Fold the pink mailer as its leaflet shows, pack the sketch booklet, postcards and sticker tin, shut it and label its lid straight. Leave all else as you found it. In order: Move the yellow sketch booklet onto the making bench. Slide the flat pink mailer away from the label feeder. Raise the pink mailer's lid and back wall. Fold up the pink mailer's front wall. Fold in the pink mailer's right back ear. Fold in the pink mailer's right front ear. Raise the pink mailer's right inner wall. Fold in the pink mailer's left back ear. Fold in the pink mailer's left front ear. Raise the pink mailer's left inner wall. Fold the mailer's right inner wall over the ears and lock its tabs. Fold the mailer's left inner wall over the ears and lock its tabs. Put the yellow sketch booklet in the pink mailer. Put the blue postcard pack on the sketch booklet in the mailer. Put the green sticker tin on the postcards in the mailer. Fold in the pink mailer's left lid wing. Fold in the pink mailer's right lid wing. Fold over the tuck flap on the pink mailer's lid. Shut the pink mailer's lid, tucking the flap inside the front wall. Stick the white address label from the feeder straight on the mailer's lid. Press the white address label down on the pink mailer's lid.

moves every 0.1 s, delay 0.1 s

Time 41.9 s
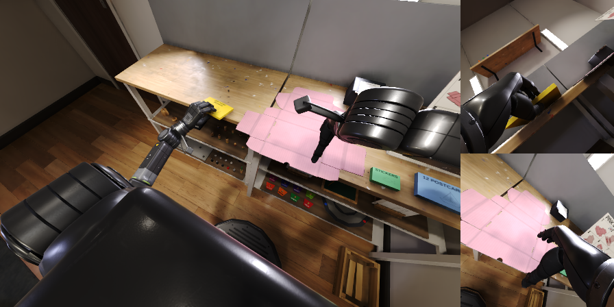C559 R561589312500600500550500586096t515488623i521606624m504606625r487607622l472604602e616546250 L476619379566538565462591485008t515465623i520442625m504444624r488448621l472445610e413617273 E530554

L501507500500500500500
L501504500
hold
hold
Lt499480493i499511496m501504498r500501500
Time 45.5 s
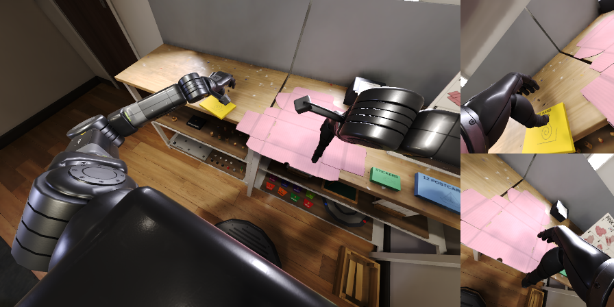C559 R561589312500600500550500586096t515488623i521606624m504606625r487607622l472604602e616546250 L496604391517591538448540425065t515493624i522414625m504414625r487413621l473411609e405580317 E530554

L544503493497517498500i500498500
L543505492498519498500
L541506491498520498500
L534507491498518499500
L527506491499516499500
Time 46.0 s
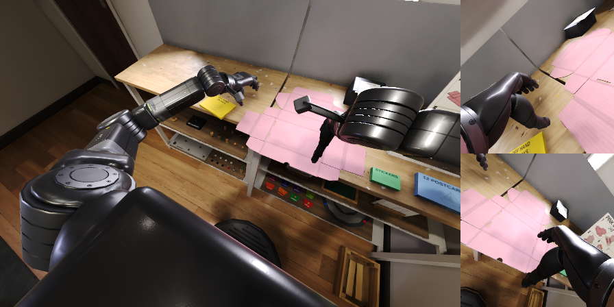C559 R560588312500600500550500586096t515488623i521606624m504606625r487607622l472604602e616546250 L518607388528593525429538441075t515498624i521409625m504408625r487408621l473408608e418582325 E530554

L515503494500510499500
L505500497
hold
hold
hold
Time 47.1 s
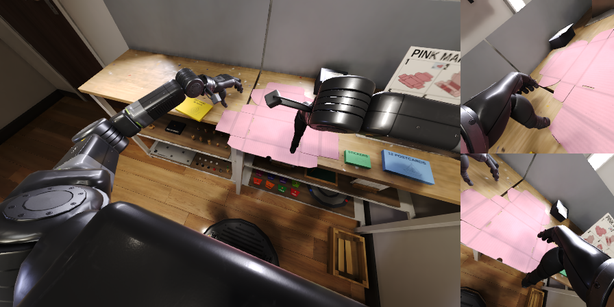C559 R547588320500600500536500593096t515488623i521606624m504606625r487607622l472604602e612546268 L500609387529593525430538440075t515498624i521409625m504408625r487408621l473408608e408582313 E521554

E444500
hold
hold
hold
hold
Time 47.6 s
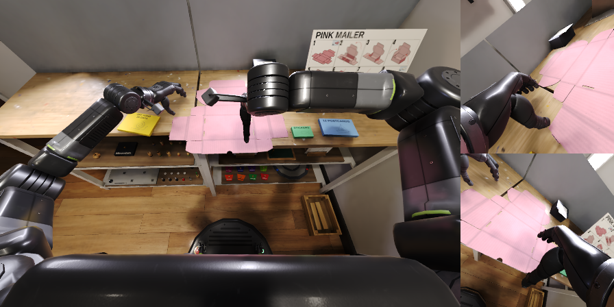C560 R512588331500600500501500600096t515488623i521606624m504606625r487607622l472604602e592546305 L445609377518593533455538419075t515498624i521409625m504408625r487408621l473408608e385582276 E500554

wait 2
R501498499 L501498499
R501493499e500492498 L501492499e503496500
R501484498e500480496 L501482499e506491499
R501475498501500500500e500471494 L501474499e508486498
R501472498e500470494 L501472498e509485498
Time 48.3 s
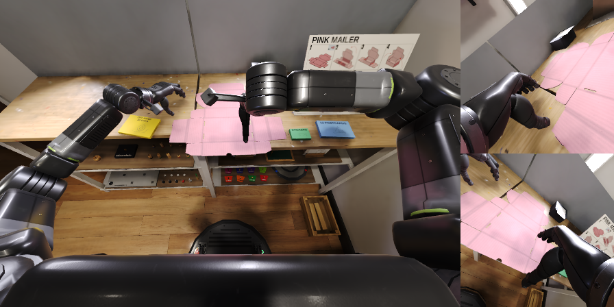C559 R512588332500600500501500600096t515488623i521606624m504606625r487607622l472604602e591546306 L445608379518592533456538419075t515498624i521409625m504408625r487408621l473408608e386584276 E500554

R501473499e500471494 L501473499e509484498
R501476500e500472494 L501476500e509484499
R501481500e500476495 L501481500e508485498
R501488500e500482496 L501488499e508489497
Le506497498
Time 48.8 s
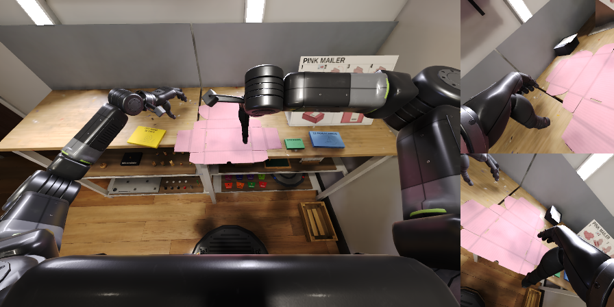C557 R512589337500600500501500600096t515488623i521606624m504606625r487607622l472604602e591544308 L445609384518593533455538419075t515498624i521409625m504408625r487408621l473408608e390589280 E500554

hold
R501501499499500500500 L501500499
L501497500500500500500
hold
hold
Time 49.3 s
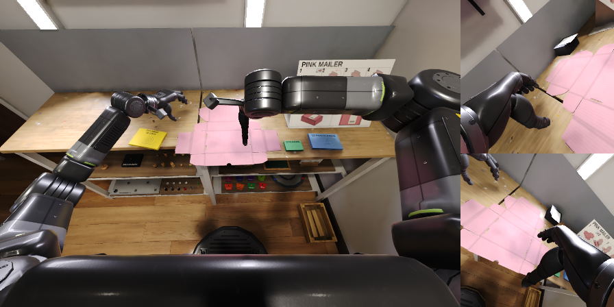C556 R512590338500600499501501600096t515488623i521606624m504606625r487607622l472604602e591544307 L445610384518593533456538419075t515498624i521409625m504408625r487408621l473408608e392590280 E500554

R500499498500500501500
R498501496498501503500
R495504493495501505500
R491507490492502508500e499505500
R488509486488503511500e502505499
R484510482485505513500e500508500
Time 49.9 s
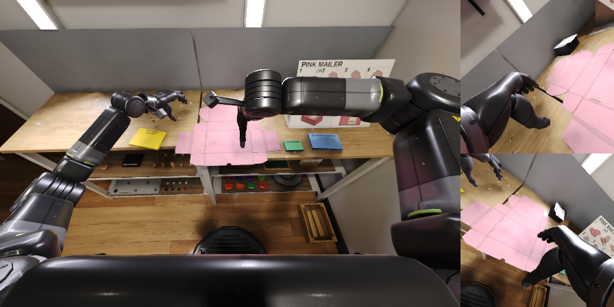C556 R510592335494600493502507600096t515488623i521606624m504606625r487607622l472604602e592546307 L445610384518593533455538419075t515498624i521409625m504408625r487408621l473408608e392590280 E500554

R480510479482506516500e502513499
R477509476479508519500e501516499
R474505473475510521500e503517498
R472502471471512523500e503519497
R469494472468515525500e503520496
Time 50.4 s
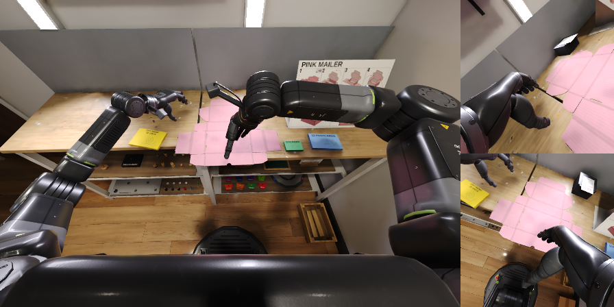C556 R498597324464586464507541591096t515488623i521606624m504606625r487607622l472604602e592552307 L445611384518593533455537419075t515498624i521409625m504408625r487408621l473408608e392590280 E500554

R468488474464518526500e504523495
R468480478461520526500e503524495
R470473485457522526500e504525493
R474467495454524526500e504525492
R478462506449526526500e505527490
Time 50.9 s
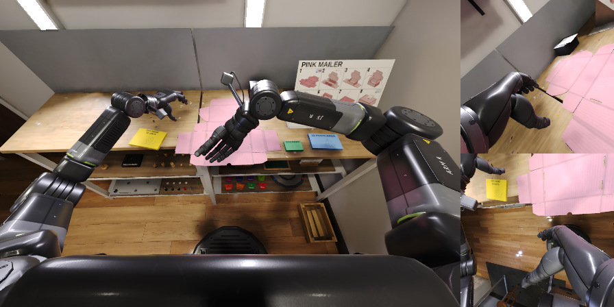C556 R479588311421527446499589546096t515488623i521606624m504606625r487607622l472604602e593563305 L445611384518593533455538419075t515498624i521409625m504408625r487408621l473408608e392590280 E500554

R484460519446528526500e504528489
R492460532444528526500e504528488
R502464546442528525500e504527487
R511470558440529526500e504527486
R521477568439529527500e503526485
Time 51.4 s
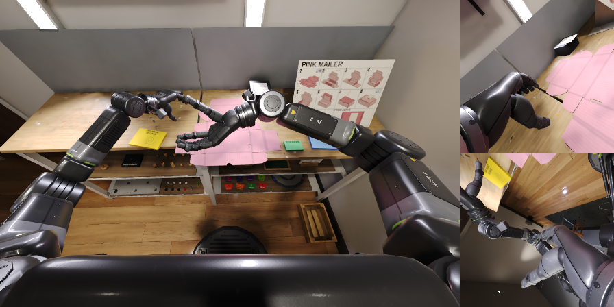C556 R472566325410456501459584465096t515488623i521606624m504606625r487607622l472604602e595576300 L445611384518593533455537419075t515498624i521409625m504408625r487408621l473408608e392590280 E500554

R532486574440529528500e502525485
R543494578441530529500e501522485
R551504576444530529500e500520487
R556513569448529528500
R557521559452527526500
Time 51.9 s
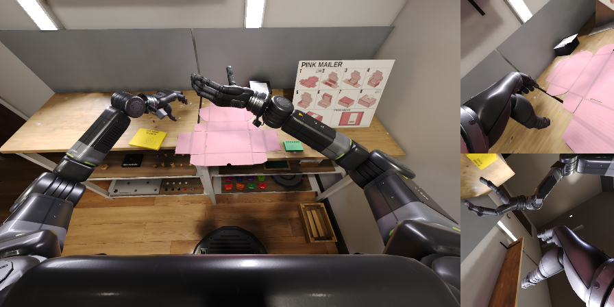C556 R491561366456470585411498454096t515488623i521606624m504606625r487607622l472604602e596587293 L445611384518593533456538419075t515498624i521409625m504408625r487408621l473408608e392590280 E500554

R555525547455526524500
R552529534458523521500e496512493
R547533522460521519500e496512493
R541535512462518518500e496511494
R534534503464515516500e496509495
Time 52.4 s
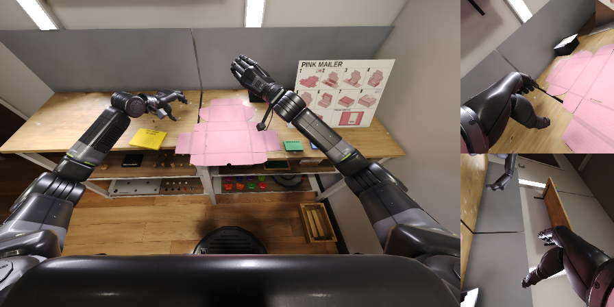C556 R519578389496536593417447517096t515488623i521606624m504606625r487607622l472604602e595593288 L445610384518593533455538419075t515498624i521409625m504408625r487408621l473408608e392590280 E500554

R528533495466512515500e497508495
R522531490469510513500e497507495
R518528486472508512500e497506496
R514523484474506510500e498505497
R511520482477505509500e498504497
